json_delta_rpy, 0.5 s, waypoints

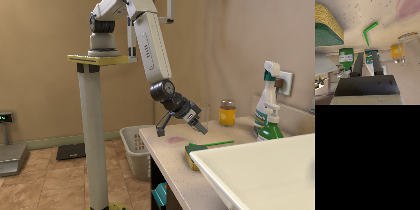R 640 -27 65, 37 60 -71, -85 52 0, 22. Camera 1012 -667 354, -63 72 -28, 75 66 0

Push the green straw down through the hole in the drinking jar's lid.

{"arm": {"position": {"x": 5.3, "y": 5.5, "z": -50.4}, "grip": 0.24}}
